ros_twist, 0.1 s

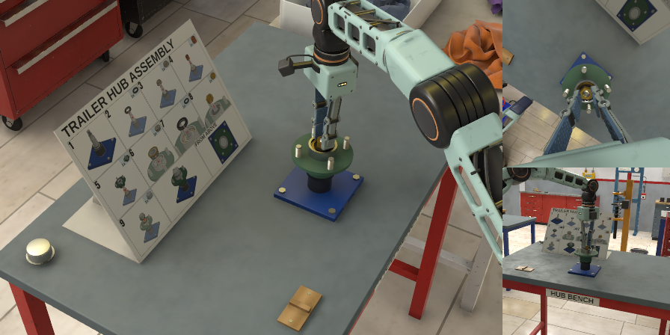R 568 -339 150, 0 0 -100, 81 -58 0, 23. Base. Camera 121 668 1076, 38 -63 -68, -85 -52 0

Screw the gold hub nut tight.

twist: {linear: {x: 0.000, y: 0.000, z: 0.000}, angular: {x: 0.00, y: 0.00, z: -0.92}}
gripper: {position: 0.013}
cmd_vel: {linear: {x: 0.000, y: 0.000}, angular: {z: 0.00}}
